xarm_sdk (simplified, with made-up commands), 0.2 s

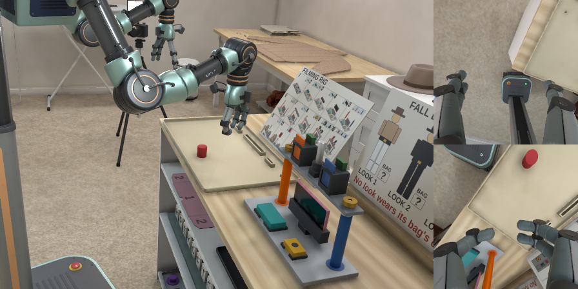R 466 -367 152, 2 2 -100, 90 44 3, 33, tips 0 -26 129, 12 25 131, -12 25 131. L 566 181 217, 0 0 -100, 0 -100 0, 126, tips 0 75 145, 12 -74 147, -12 -74 147. Base. Camera -321 -1269 643, 57 71 -41, 80 -60 8
right.set_servo_cartesian([465.6, -367.3, 151.5, 178.4, -0.3, 116.0])
right.set_gripper_position(224)
right.move_thumb(0.0, -25.7, 129.3)
right.move_index(11.5, 24.6, 130.8)
right.move_middle(-11.5, 24.7, 130.7)
left.set_servo_cartesian([565.6, 180.8, 217.3, 180.0, -0.3, 0.0])
left.set_gripper_position(850)
left.move_thumb(0.0, 75.1, 145.4)
left.move_index(11.5, -74.1, 146.5)
left.move_middle(-11.5, -74.1, 146.5)
base.move(0.0, 0.0, 0.0)

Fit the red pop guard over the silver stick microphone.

right.set_servo_cartesian([468.8, -310.3, 122.4, 178.9, -0.3, 115.0])
right.set_gripper_position(254)
right.move_thumb(0.0, -28.7, 129.3)
right.move_index(11.5, 27.6, 130.8)
right.move_middle(-11.5, 26.5, 130.6)
left.set_servo_cartesian([565.8, 181.2, 217.1, 179.9, -0.3, 0.0])
base.move(-0.1, 0.0, 0.0)
